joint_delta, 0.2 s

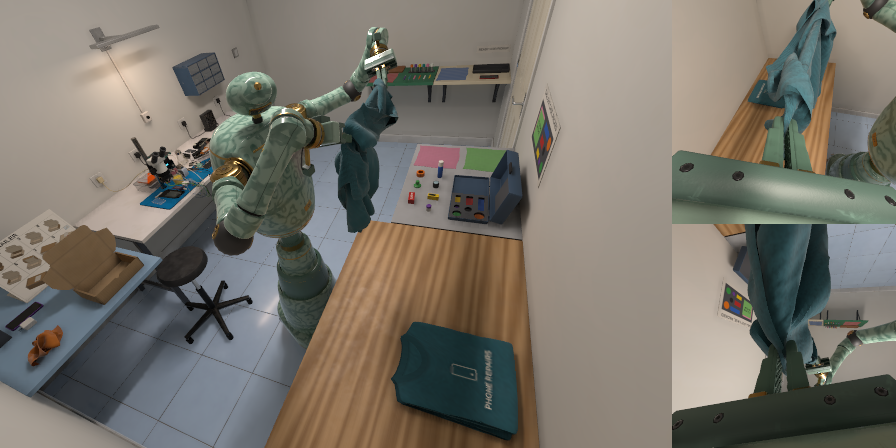R joints 96 55 -46 103 -88 91 123, 424 -164 1495, 29 81 -51, -95 16 -29, 8. L joints 90 59 -38 97 154 -103 -6, 427 241 1491, 29 -81 -51, -94 -15 -29, 4. Torso joints 479. Base. Camera 722 -872 1884, -35 66 -67, 93 35 -14

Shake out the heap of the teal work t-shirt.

R501497498500497499503497 L497503502498502499495499 B500499500
